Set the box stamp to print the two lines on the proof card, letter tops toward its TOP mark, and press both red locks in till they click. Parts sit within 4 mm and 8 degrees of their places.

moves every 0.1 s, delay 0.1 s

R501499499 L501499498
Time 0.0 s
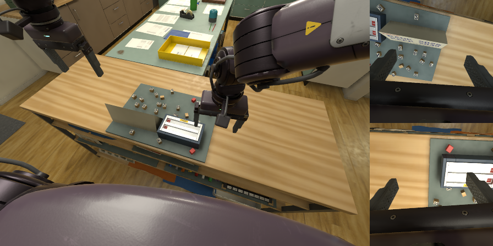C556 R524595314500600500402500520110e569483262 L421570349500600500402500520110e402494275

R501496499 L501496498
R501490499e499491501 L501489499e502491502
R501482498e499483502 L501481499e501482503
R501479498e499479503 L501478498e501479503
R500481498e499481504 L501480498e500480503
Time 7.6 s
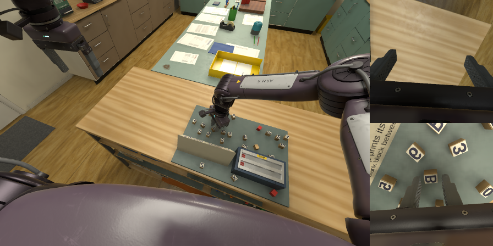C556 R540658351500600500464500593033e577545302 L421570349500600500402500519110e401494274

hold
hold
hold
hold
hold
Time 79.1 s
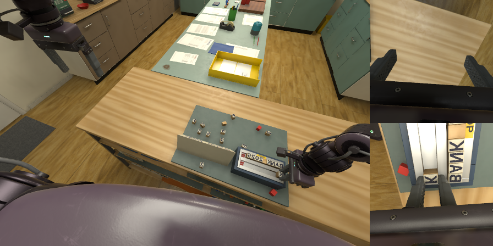C556 R597646288499600500536500593021e631550228 L420570349500600500402500519110e401494276

R501501498500500499510
R500500499500500499506
R500499499500500500500
hold
hold
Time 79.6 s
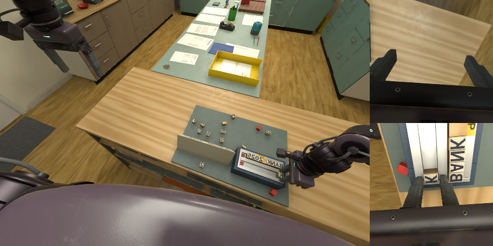C556 R597646287500600500536500593027e631550228 L420570349500600500402500519110e401494276

hold
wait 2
R499492499
R499484500500502500500
R497480504500507500500
R492481509500514500506
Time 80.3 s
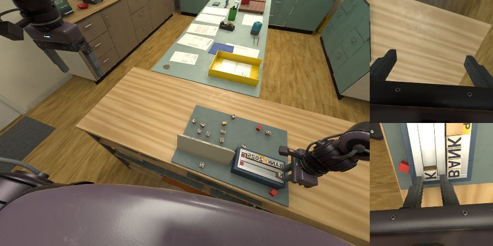C556 R597641288500600500541500591027e630550227 L420570349500600500402500519110e401494276

R486489518500527500500
R481499526500539500500
R478503532500545500500
R477504533500548500500
R477504533500549500500
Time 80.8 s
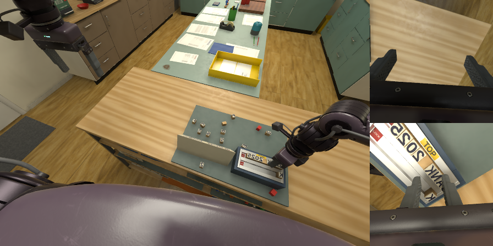C556 R587640303500600500591500542033e628545248 L420570349500600500402500519110e401494275

R476504532501549500500
R476506531501549500500e483502541
R478509531501548500500e481505539
R481514528501542500500e483508533
R484518523500534501500e484511527
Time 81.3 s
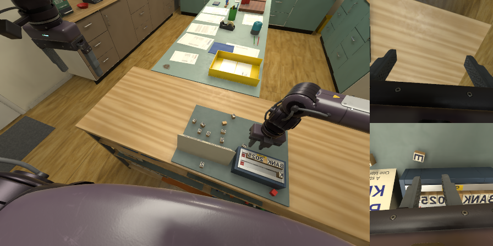C556 R575645321500600500590500456033e620548269 L420570349500600500402500519110e401494275

R490519513500521500500e489511519
R497516504501509500500e494509509
R500508500
hold
hold
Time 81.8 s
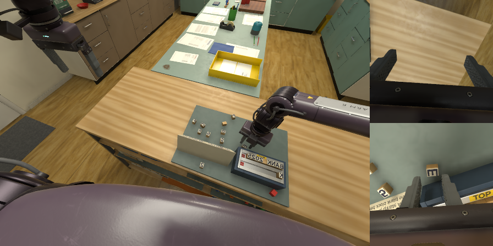C556 R572652324500600500579500438033e617551274 L420570349500600500402500519110e401494275

hold
R501502500499499500503
R503505500
R502504499
hold
